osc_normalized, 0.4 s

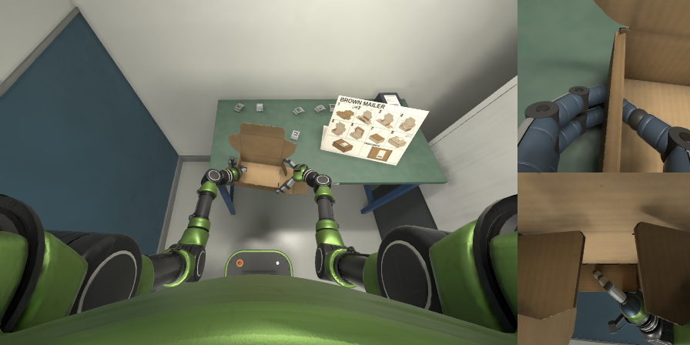R 543 -105 46, 18 83 -53, -98 16 -8, 126, tips 0 -95 132, 12 90 136, -12 94 133. L 604 115 33, 74 -9 -67, -12 -99 -1, 3, tips 0 16 143, 12 -3 145, -12 -4 145. Base. Head 0 62. Camera 97 0 912, 47 0 -88, 0 -100 0

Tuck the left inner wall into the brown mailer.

[0.000, 0.000, 0.000, 0.000, 0.000, 0.000, -1.00, 0.000, 0.000, 0.000, 0.000, -0.010, 0.007, 0.000, 0.000, 0.000, -0.002, 0.000, -0.034, 0.000, 0.000, 0.000, 1.00, 0.000, 0.000, 0.000, 0.000, 0.000, 0.000, 0.000, 0.000, 0.000, 0.000, 0.000, 0.000, 0.000, 0.000]
